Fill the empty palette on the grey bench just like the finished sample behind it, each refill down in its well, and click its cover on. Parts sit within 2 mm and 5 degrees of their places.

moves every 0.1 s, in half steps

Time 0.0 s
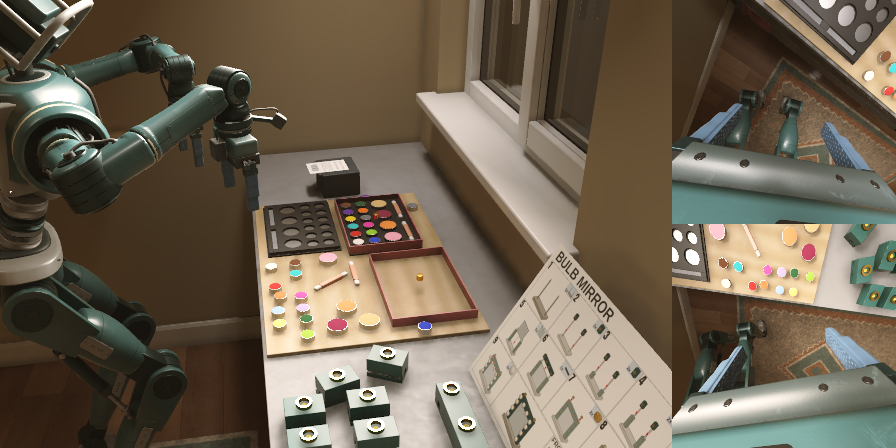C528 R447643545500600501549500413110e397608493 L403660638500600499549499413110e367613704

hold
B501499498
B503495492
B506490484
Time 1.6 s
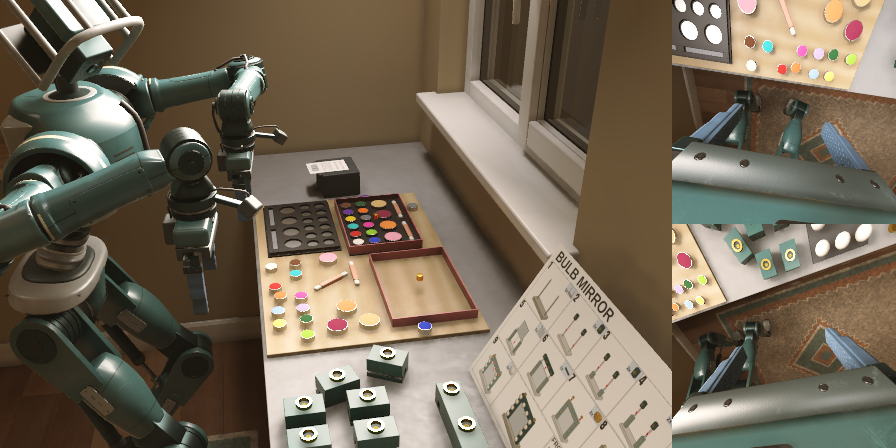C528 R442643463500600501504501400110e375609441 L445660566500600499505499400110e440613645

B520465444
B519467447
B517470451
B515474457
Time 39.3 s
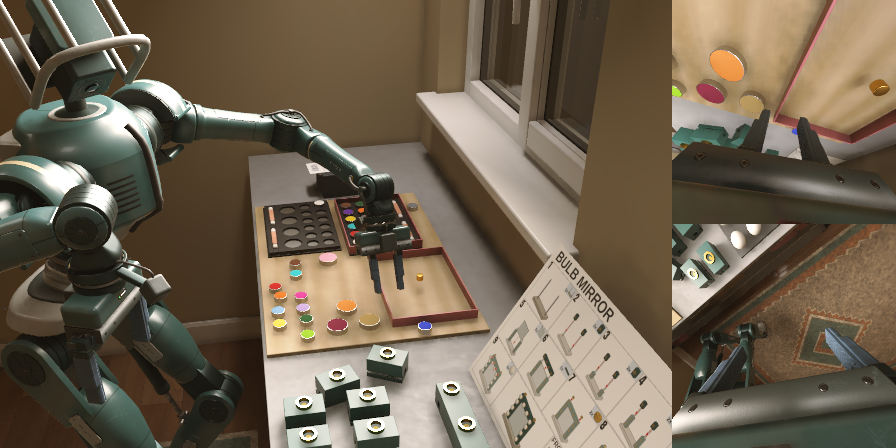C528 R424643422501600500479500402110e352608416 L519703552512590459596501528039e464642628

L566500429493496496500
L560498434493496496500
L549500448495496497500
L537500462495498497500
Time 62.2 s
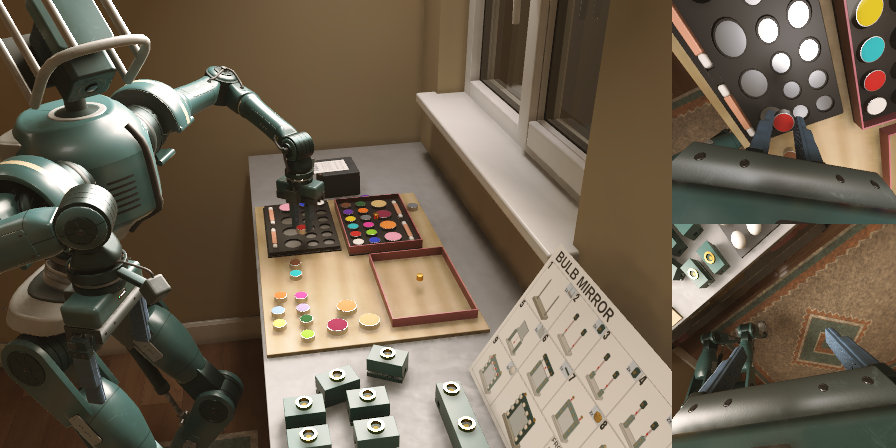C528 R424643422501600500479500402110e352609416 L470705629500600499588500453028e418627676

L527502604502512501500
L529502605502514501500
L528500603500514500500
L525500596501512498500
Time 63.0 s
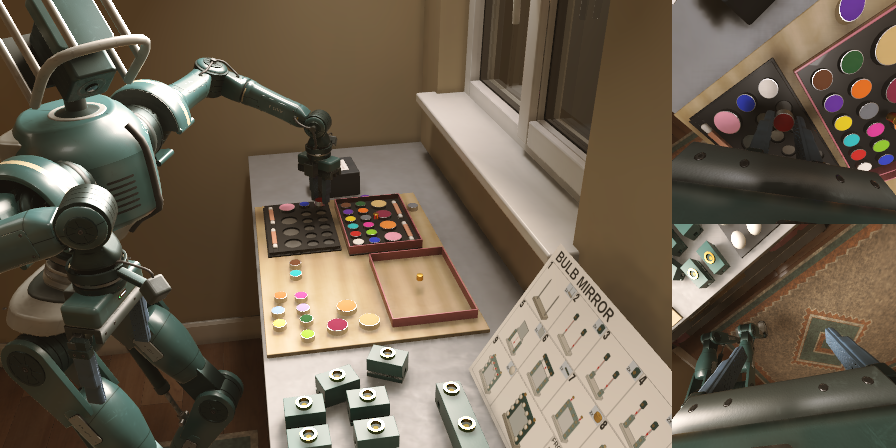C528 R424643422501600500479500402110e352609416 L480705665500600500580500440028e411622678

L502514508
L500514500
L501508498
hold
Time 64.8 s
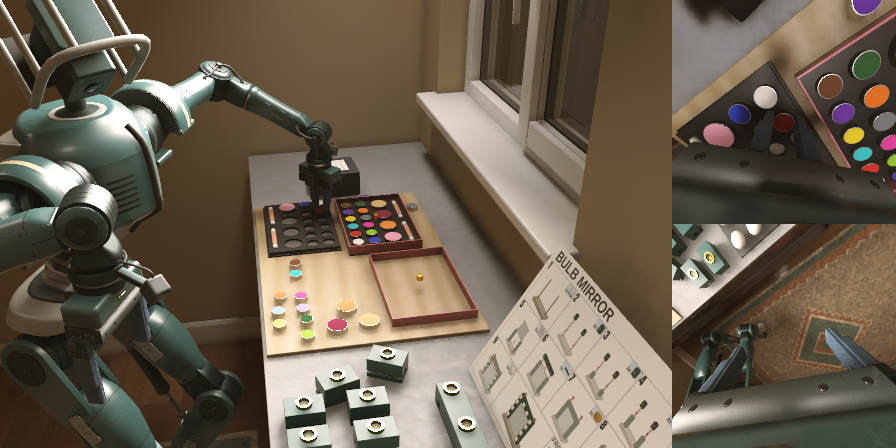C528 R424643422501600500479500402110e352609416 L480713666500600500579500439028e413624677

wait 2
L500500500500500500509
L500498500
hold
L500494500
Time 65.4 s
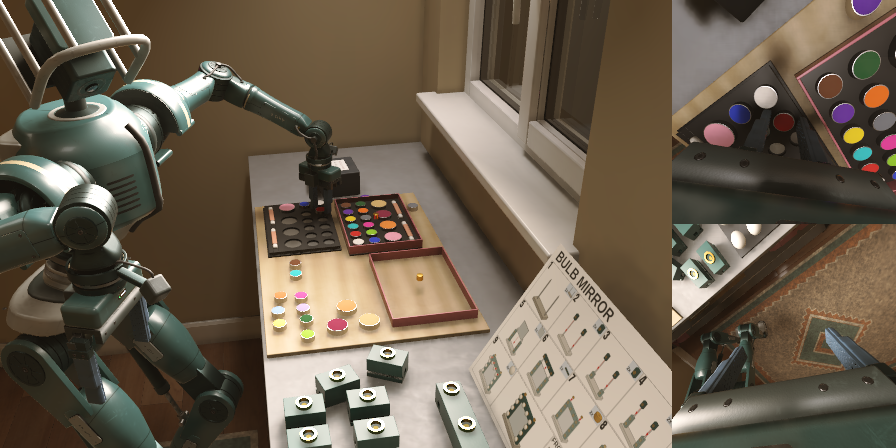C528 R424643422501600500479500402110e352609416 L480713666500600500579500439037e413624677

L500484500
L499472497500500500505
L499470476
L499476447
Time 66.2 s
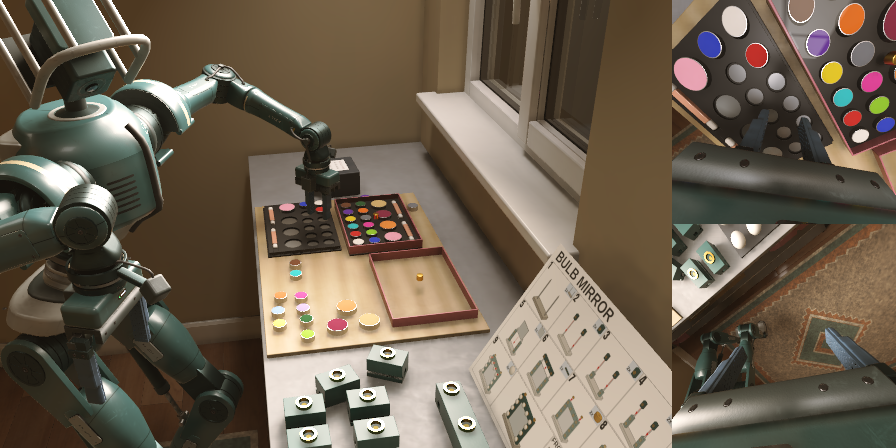C528 R424643422501600500479500402110e352609416 L479705641500600500579500439042e416626677

L498500398e543524485
L499500396500500500500
L499500396
L496502397
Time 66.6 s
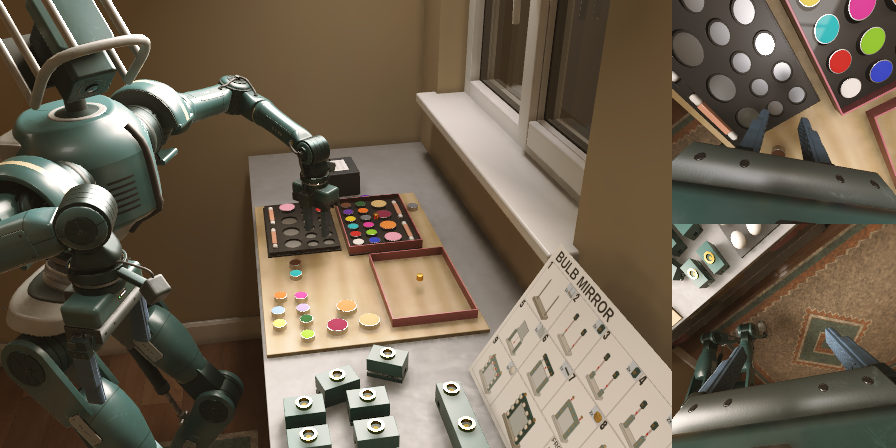C528 R424643422501600500479500402110e352609416 L479706618500600500579500439042e427632672

L496500397
L498500398
L498500398
L498500398e563528441
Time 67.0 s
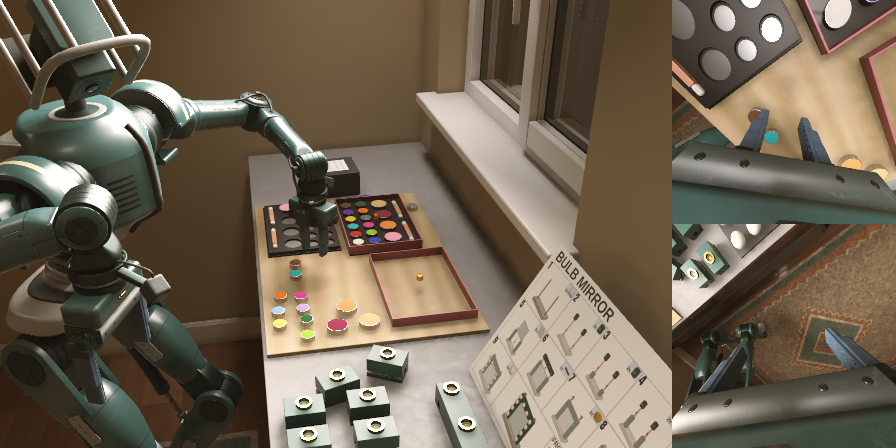C528 R424643422500600500479500402110e352609416 L478705595500600500579500439042e440640662

L499500396e563526434
L498500398e559526429
L498500398
L498500398
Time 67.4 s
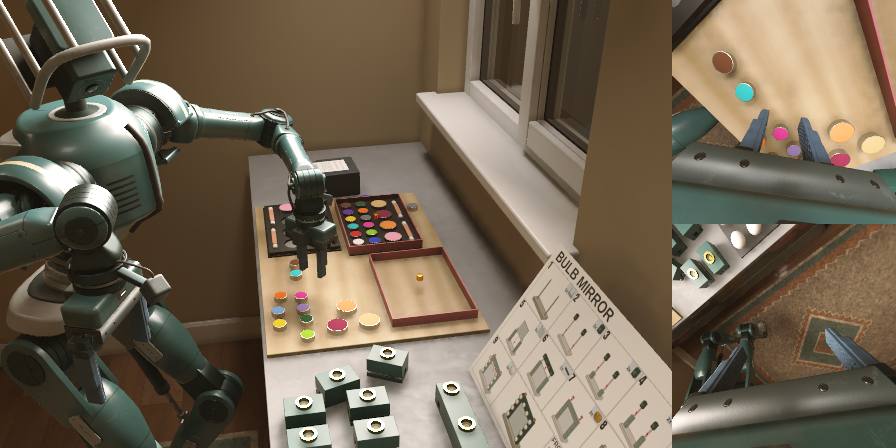C528 R424643422501600500479500402110e352609416 L477705572499600500579501439042e453646646

L498500398
L497500395499500497500
L498500398
L499500401
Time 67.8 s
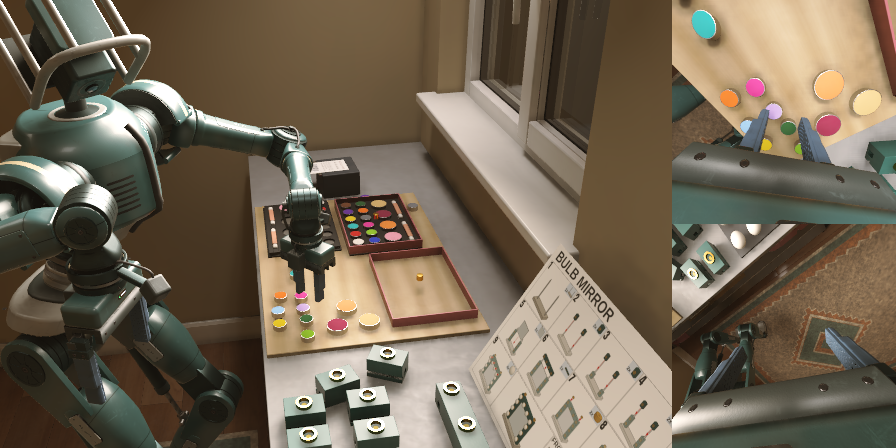C528 R424643422500600500479500402110e352609416 L477705549500600500579500439042e462650626

L497500407
L497500417
L499500432
L500502450
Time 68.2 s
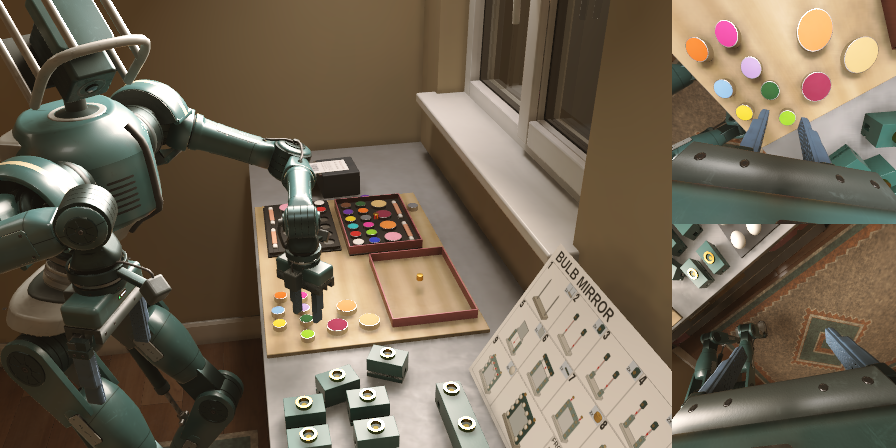C528 R424643422500600500479500402110e352609416 L476706532500600500579500439042e465651608

L500508471
L499514490
L500512500
L499508502
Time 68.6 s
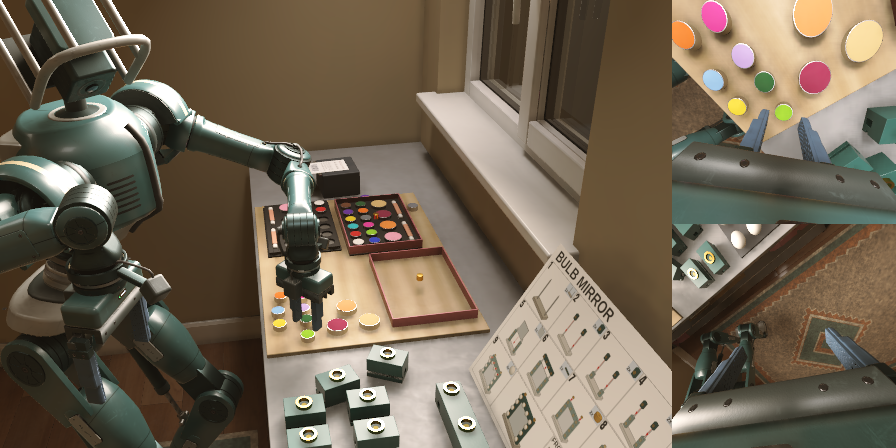C528 R424643422500600500479500402110e352609416 L476708530500600500579500439042e465652605

hold
hold
hold
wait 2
L502512501
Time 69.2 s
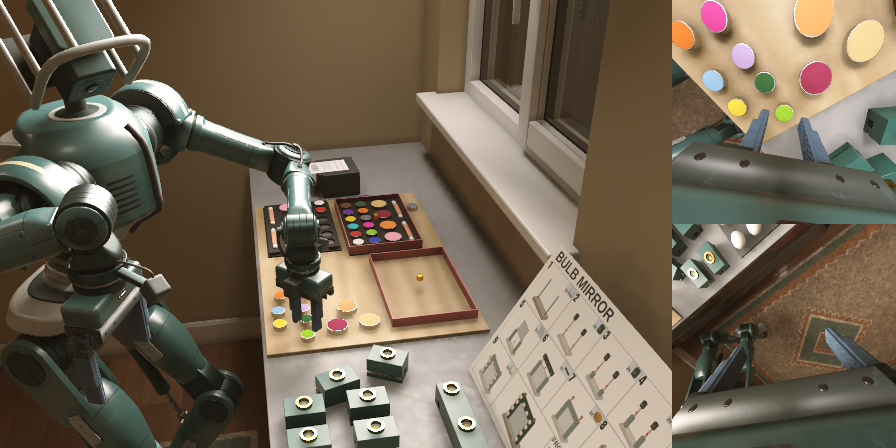C528 R424643422501600500479500402110e352609416 L476708530500600500579500439042e465653605

L502524501
L500530500
L498526499
L498518499
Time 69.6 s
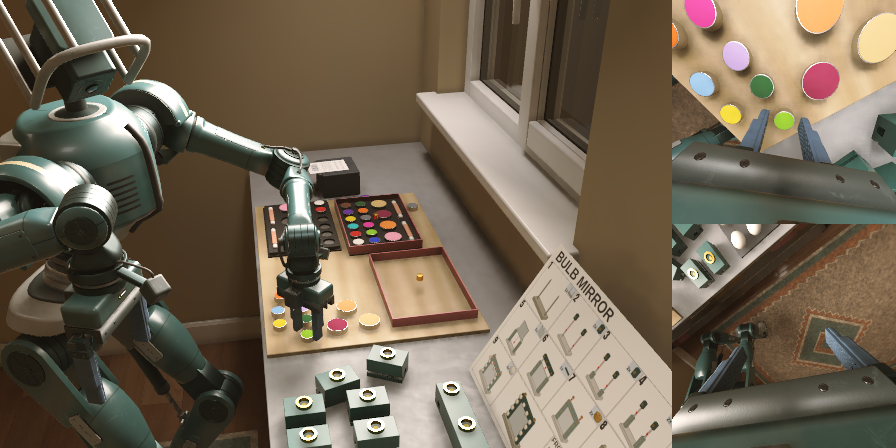C528 R424643422501600500479500402110e352609416 L476714530500600500579500439042e464655605

L500508500500500500484
L500504500
L500504500
hold
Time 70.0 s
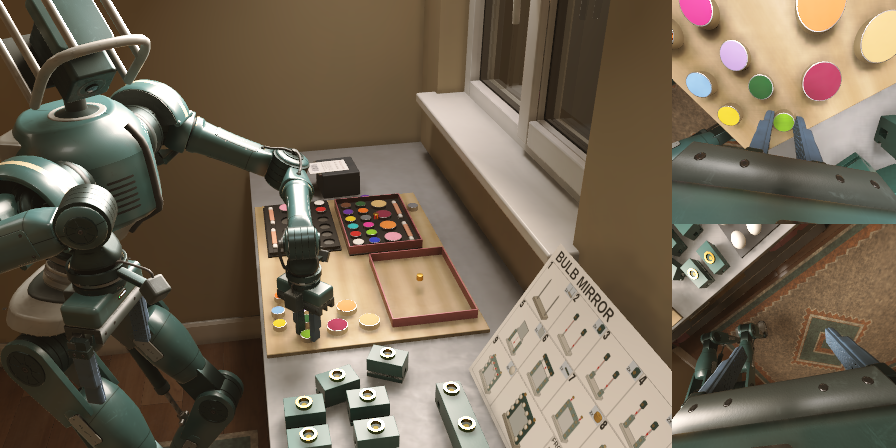C528 R424643422501600500479500402110e352609416 L476715530500600500579500439028e464655604

hold
hold
L500502500500500500497
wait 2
L500490500
L500478500
L502472501
L501472506
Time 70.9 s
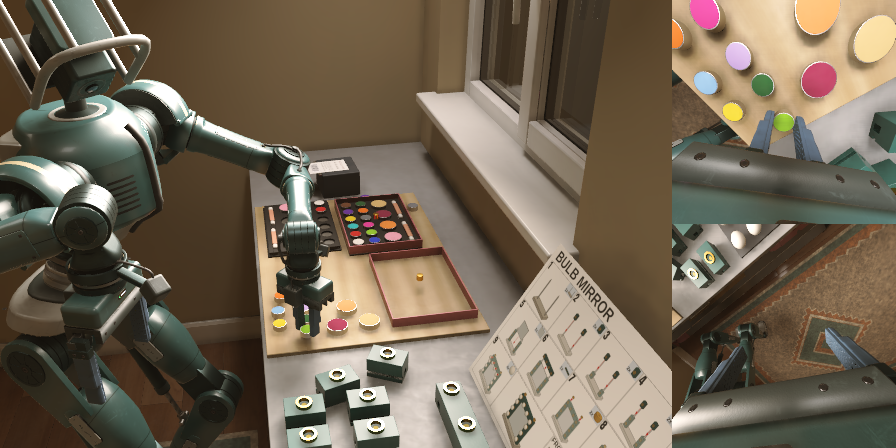C528 R424643422501600500479500402110e352609416 L476711530500600500579500439028e464654605

L498472525
L499472549
L498480575
L496490593
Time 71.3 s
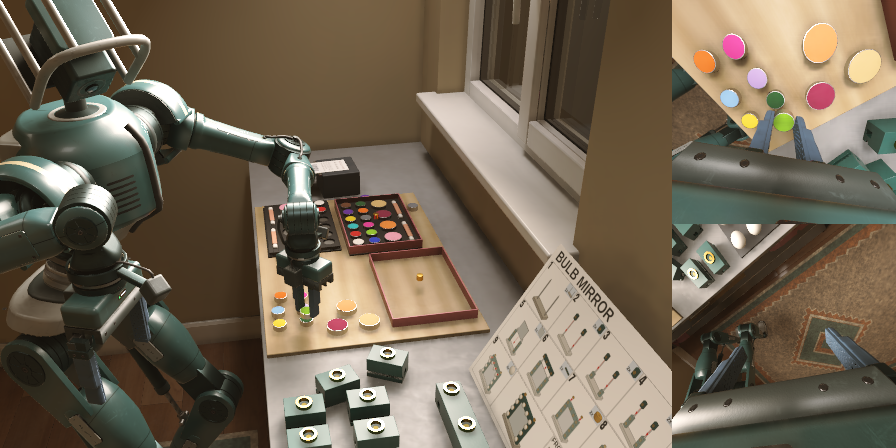C528 R424643422501600500479500402110e352609416 L476706541501600500579499439028e464651615

L493496601
L492498603
L494500604
L495502602
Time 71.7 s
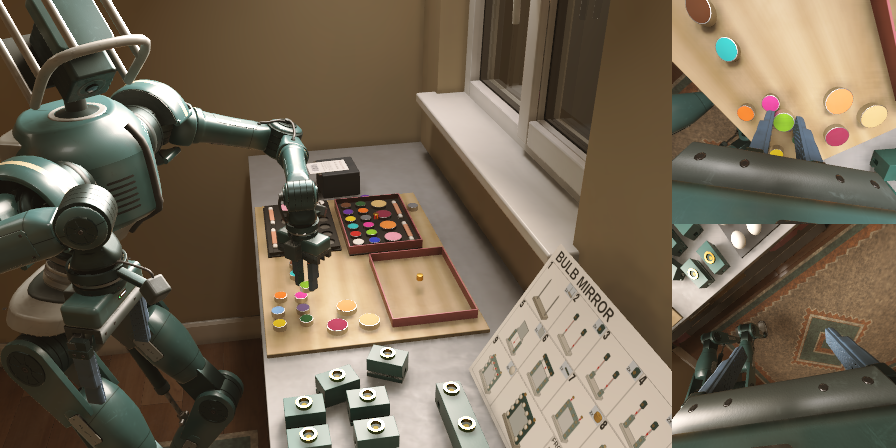C528 R424643422501600500479501402110e352609416 L474705563501600500579499439028e458648637

L495502602
L495500602
L494500599
L493500601501500503500
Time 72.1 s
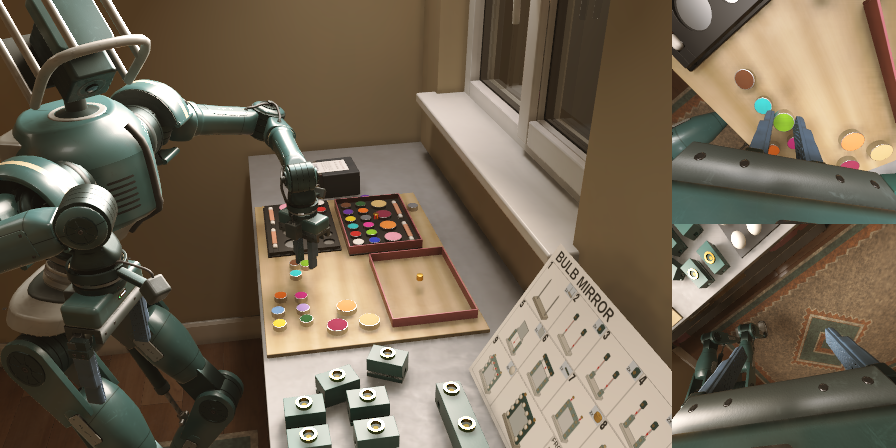C528 R424643422501600500479501402110e352609416 L473705586501600500579499439028e446643656

L495500602
L495500602
L493500601
L494500599
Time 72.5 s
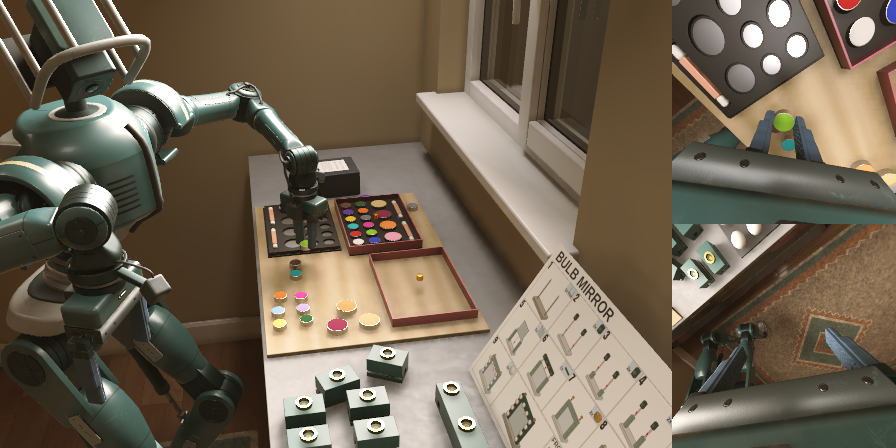C528 R424643422501600500479500402110e352609416 L472705608500600500579500439028e431635669

L495500602
L496500600
L495500602
L495500602
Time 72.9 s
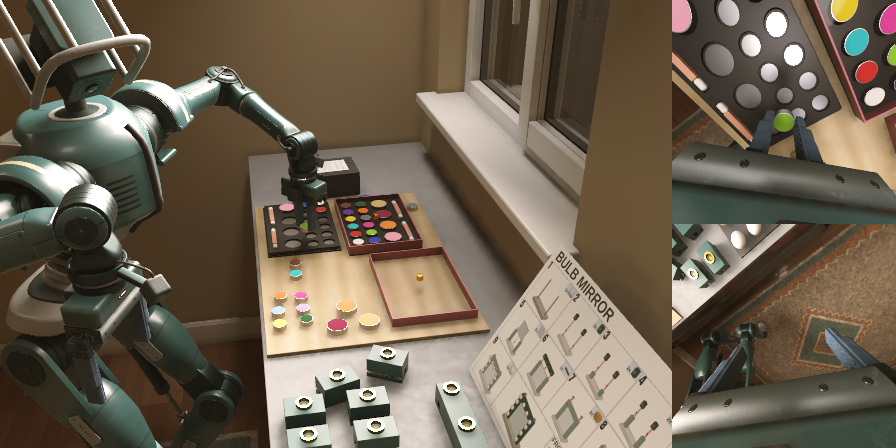C528 R424643422501600500479500402110e352609416 L471705631500600500579500439028e416626676

L495500602
L494500599
L494500592
L496500582
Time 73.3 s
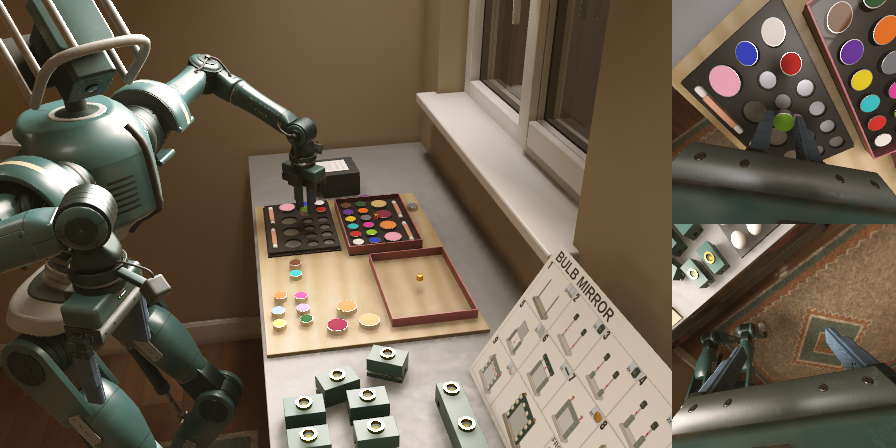C528 R424643422501600500479500402110e352609416 L470705650500600500579500439028e406619679

L497500565
L497502551
L498508528
L500514507
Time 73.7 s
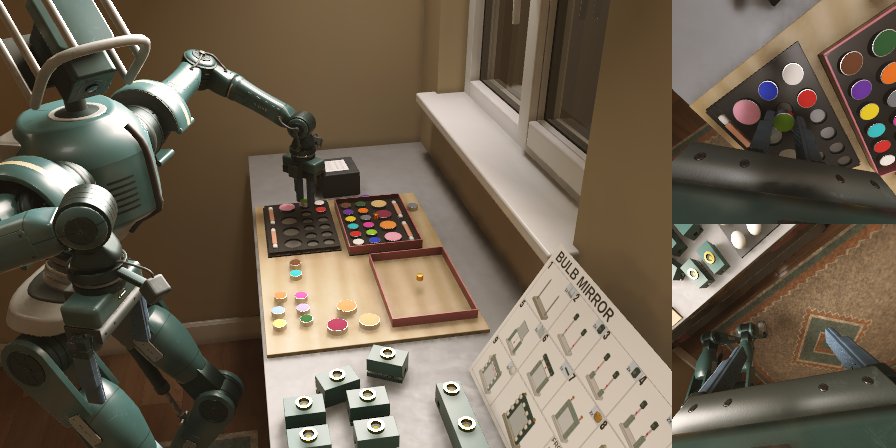C528 R424643422501600500479500402110e352609416 L470706664500600500579500439028e404617679

L500514500
L498508499
L498504499
hold
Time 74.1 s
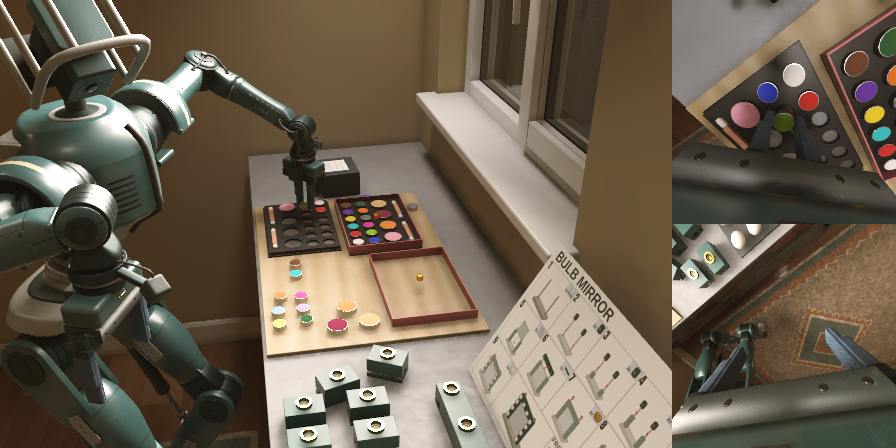C528 R424643422501600500479500402110e352609416 L470708664500600500579500439028e405618679

hold
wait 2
L503506499
L503514499
L500516500
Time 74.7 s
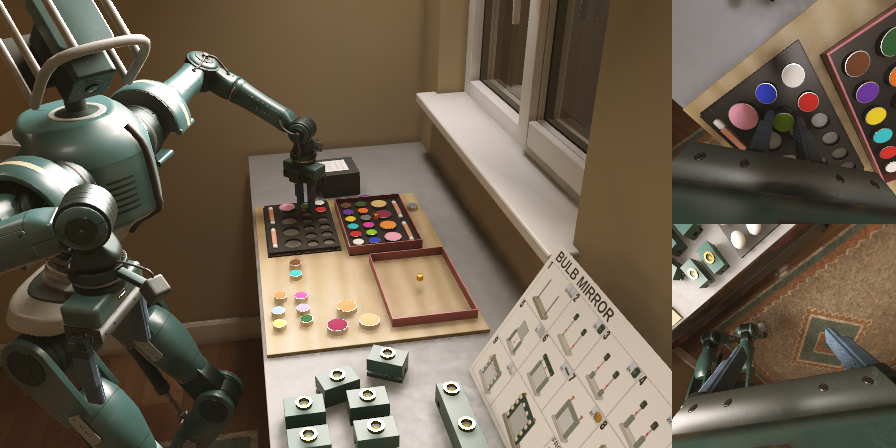C528 R424643422501600500479500402110e352609416 L470710664500600500579500439028e405619679

L500514500
L500512500
L500510500
L500508500
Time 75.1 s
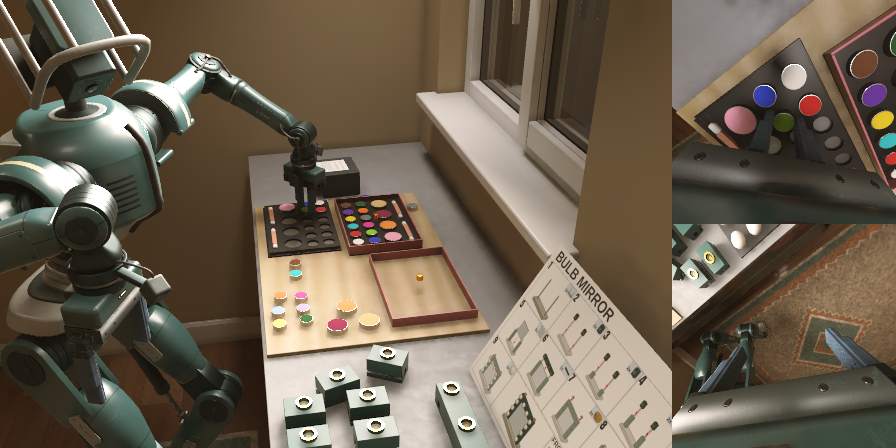C528 R424643422501600500479500402110e352609416 L470712664500600500579500439028e406619679

L500506500
hold
hold
hold
L500500500499500502509
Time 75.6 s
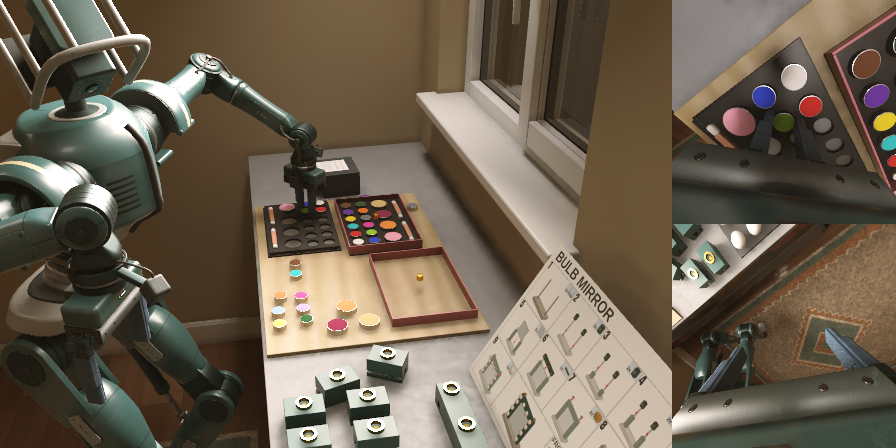C528 R424643422501600500479500402110e352609416 L470713664500600500579500439028e407620679

L500498500
L500496500
L500494500
L500484500
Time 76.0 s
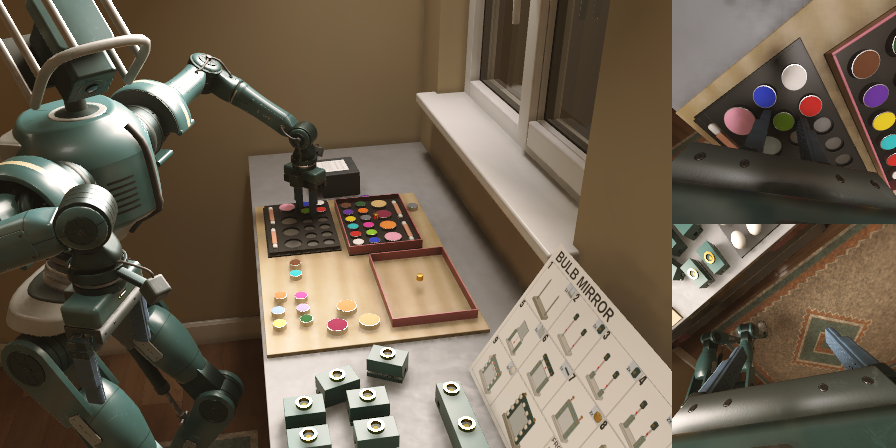C528 R424643422501600500479500402110e352609416 L470712664500600500579500439037e407620679

L499472494500500500505
L498470474
L500478450
L498486427
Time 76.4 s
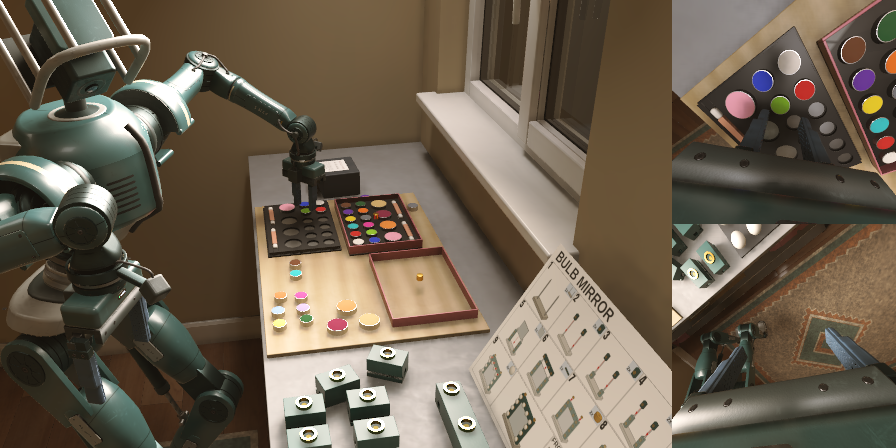C528 R424643422501600500479500402110e352609416 L470707658500600500579500439042e406618679

L497492410
L497498400
L497500400501500498500
L496500401
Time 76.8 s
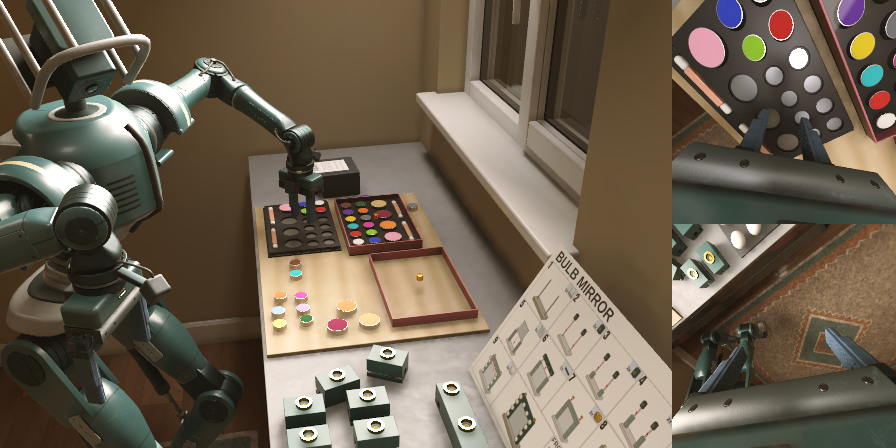C528 R424643422500600500479500402110e352609416 L469706637500600500579500439042e412623678

L496500401
L497500400e559536479
Re499494502 L497500400
L499498401
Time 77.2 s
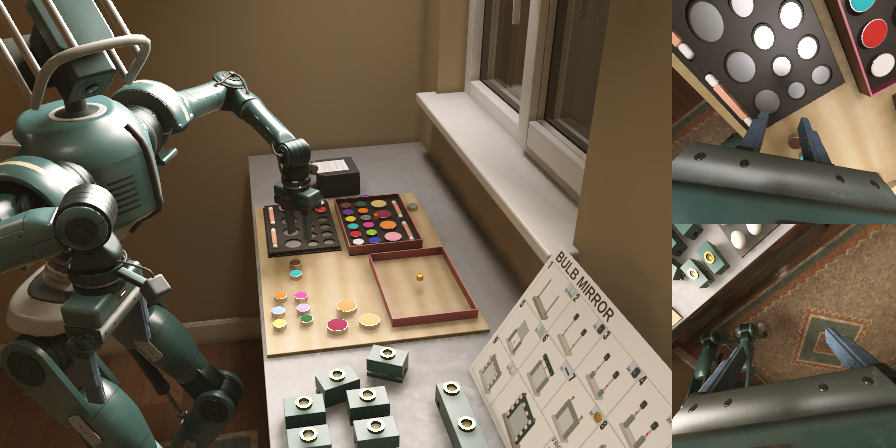C528 R424643422500600500479500402110e352609416 L468706615500600501579500439042e424631673

L495500403
L497500407
L498502420
L500502435
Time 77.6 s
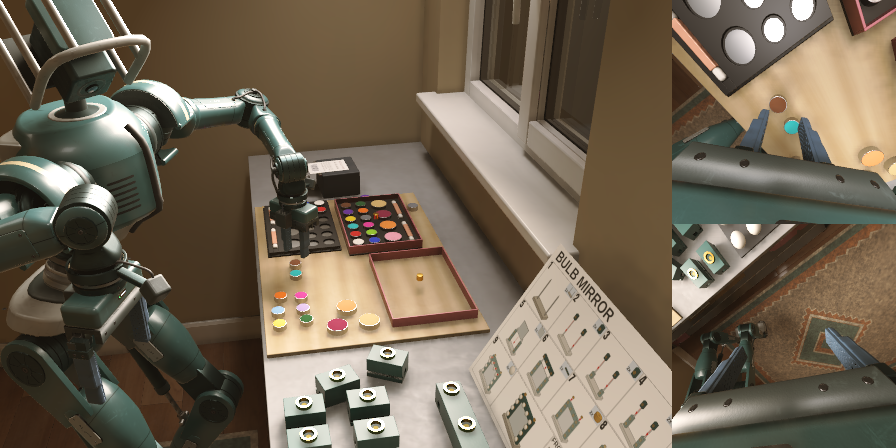C528 R424643422500600500479500402110e352608416 L467706597500600500579500439042e438640663

L499502451
L499508473
L498514492
L500512500
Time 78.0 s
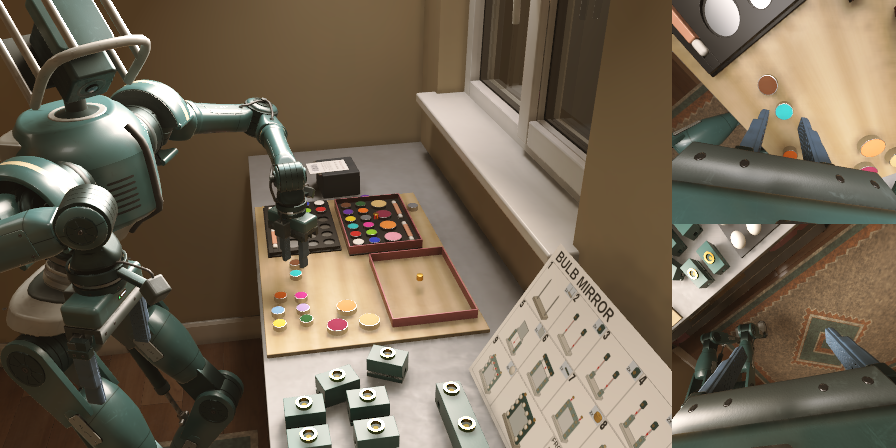C528 R424643422500600500479500402110e352609416 L467707588500600500579501439042e443643659

L500508500
hold
hold
hold
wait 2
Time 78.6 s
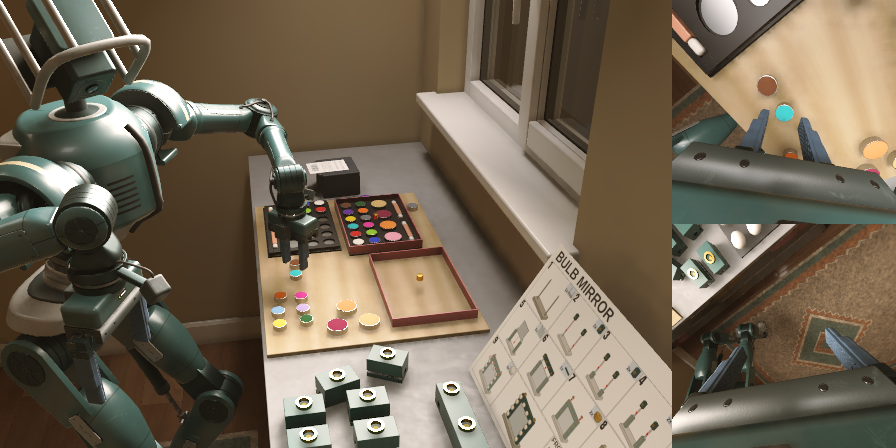C528 R424643422501600500479500402110e352609416 L467708588500600500579500439042e443644659

L502512501
L502524501
L500528500
L498524499
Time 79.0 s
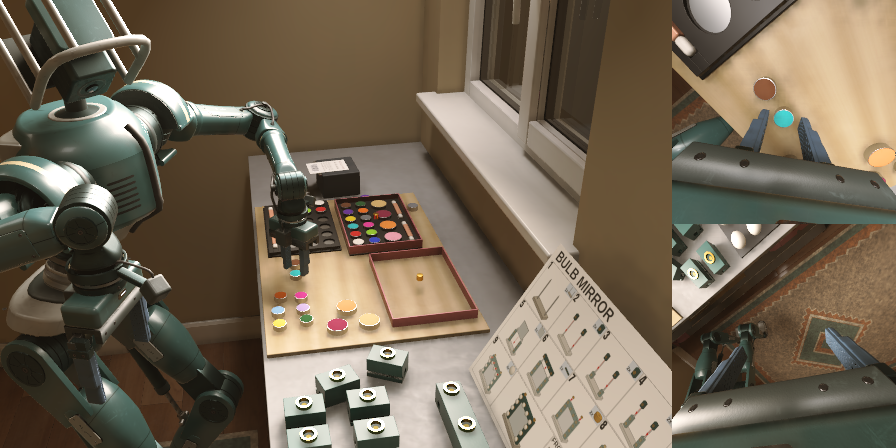C528 R424643422501600500479500402110e352609416 L467712588500600500579500439042e442645658

L500516500
L500510500500500500484
L500506500
hold
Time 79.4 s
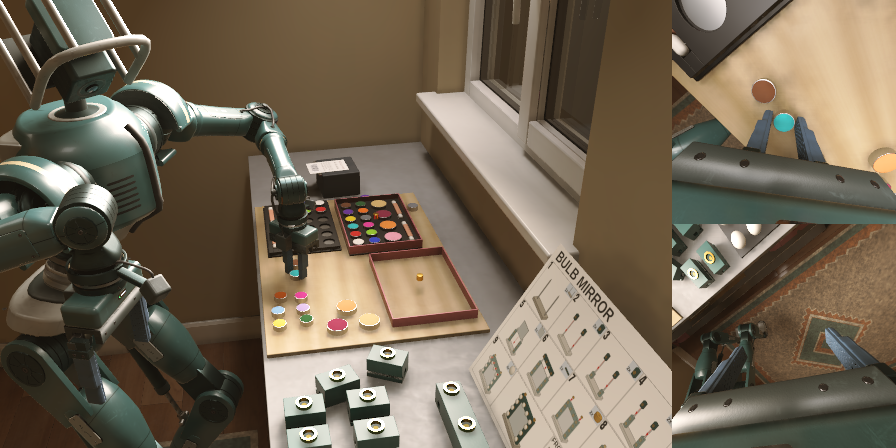C528 R424643422501600500479500402110e352609416 L467715588500600500579500439028e442646658

hold
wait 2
L500500500498500499497
hold
hold
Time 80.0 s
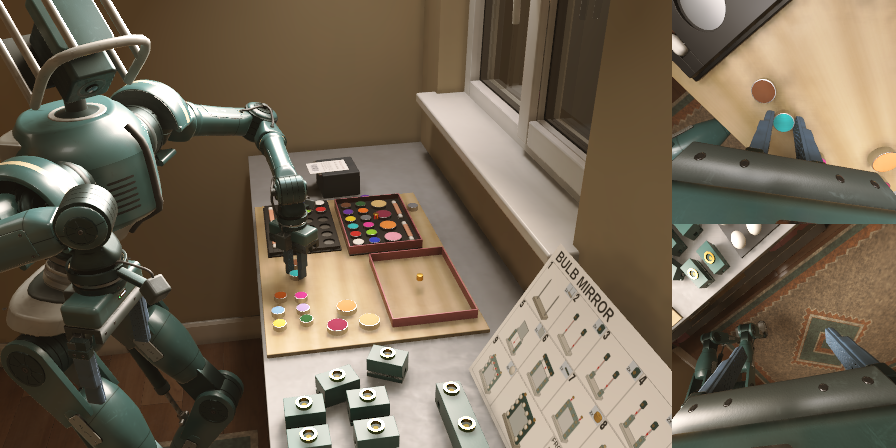C528 R424643422501600500479500402110e352609416 L467715588500600499579500439028e442646658

L500490500
L500478500
L500472500
L501472506
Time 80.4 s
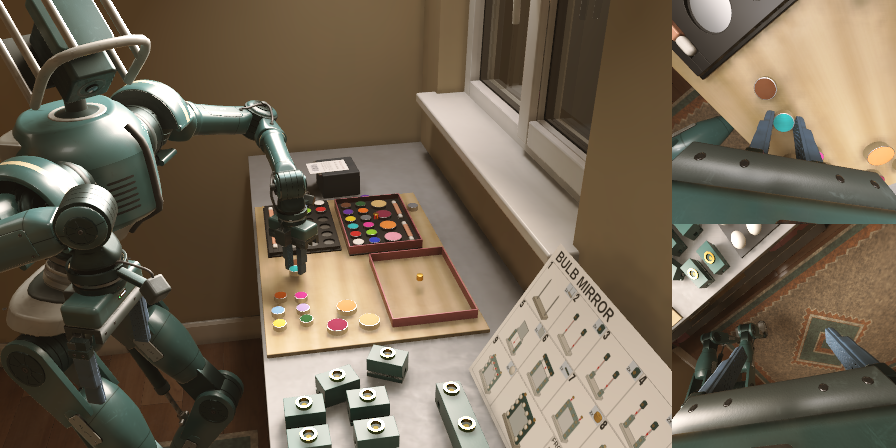C528 R424643422501600500479500402110e352609416 L467711588500600499579500439028e442645659

L505472525
L510474550
L517482576
L521490595502500501500
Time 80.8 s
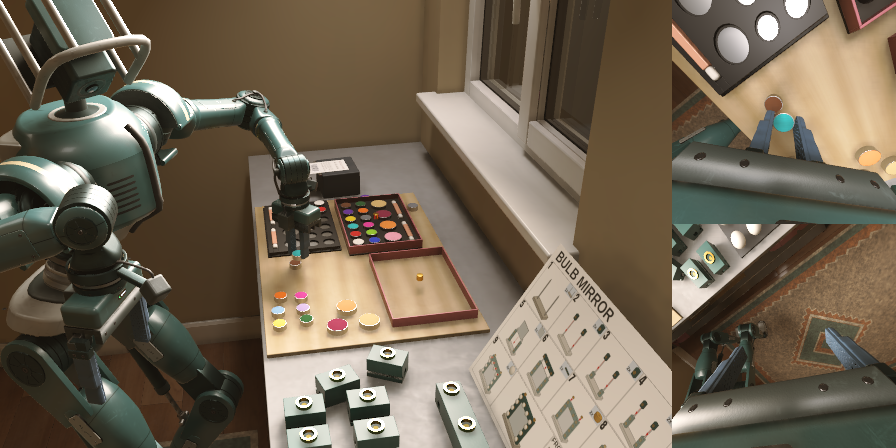C528 R424643422500600500479500402110e352609416 L468706596500600499579499439028e436639665

L523496604
L521498603
L521500605
L521500603
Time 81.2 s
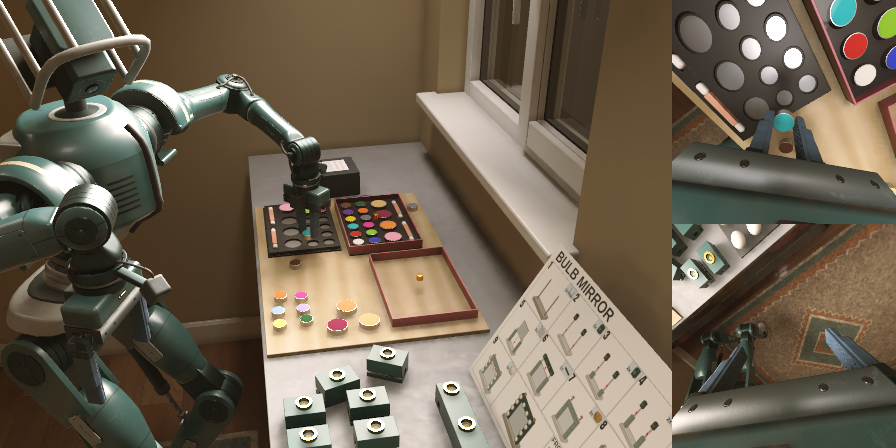C528 R424643422501600500479500402110e352609416 L474705621500600500579500439028e423631674

L523500604
L521500603
L519500594
L519500584500500500500
